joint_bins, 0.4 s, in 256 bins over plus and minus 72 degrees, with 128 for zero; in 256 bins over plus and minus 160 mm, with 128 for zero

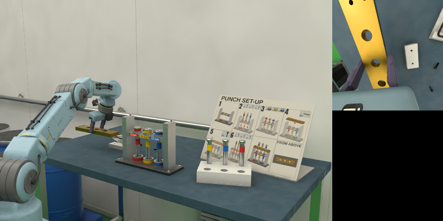R joints -24 59 -8 40 0 89 79, 705 319 108, 0 34 -94, 100 -2 -1, 51. Torso joints 376. Base. Camera -463 -901 497, 80 58 -18, 59 -81 0

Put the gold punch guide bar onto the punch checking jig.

132 113 127 132 121 143 119 148 128 128 128 128
